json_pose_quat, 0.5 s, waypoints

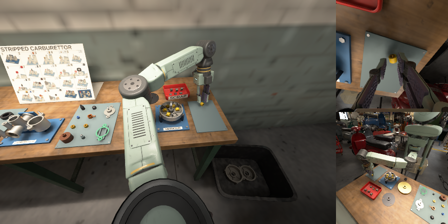R 729 -240 50, -23 -8 -97, 32 -95 0, 24. Base. Head -5 46. Camera 236 -7 483, 69 -6 -72, -9 -100 0
{"arm": {"position": [0.729, -0.240, 0.050], "rotation": [0.022, 0.980, 0.159, -0.120], "gripper": 0.024}, "base": [0.000, 0.000, 0.000], "head": [-0.091, 0.809]}

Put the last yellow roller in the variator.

{"arm": {"position": [0.723, -0.244, 0.058], "rotation": [0.009, 0.974, -0.222, 0.038]}}
